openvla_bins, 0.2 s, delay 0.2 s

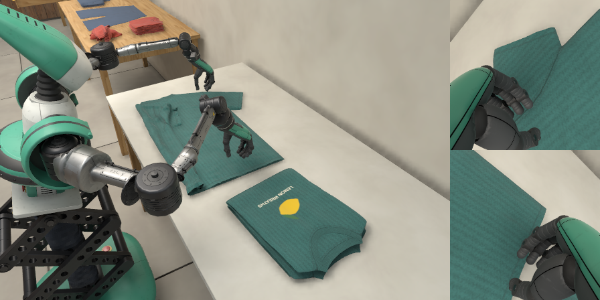R 32 8 1169, -10 83 54, 88 -18 44, 27, tips 15 26 125, 21 68 125, 4 67 125, -13 68 122, -27 70 109. L -101 -280 1552, -20 82 53, -93 1 -36, 26, tips 15 -26 124, 21 -67 125, 4 -68 125, -12 -67 122, -28 -70 109. Base. Camera 793, -4 -80 -60

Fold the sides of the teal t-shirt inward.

144 125 136 133 133 123 70 128 128 128 128 128 128 128 128 128 128 128 128 128 128 128 144 126 135 132 139 122 69 128 128 128 128 128 128 128 128 128 128 128 128 128 128 128 128 128 128
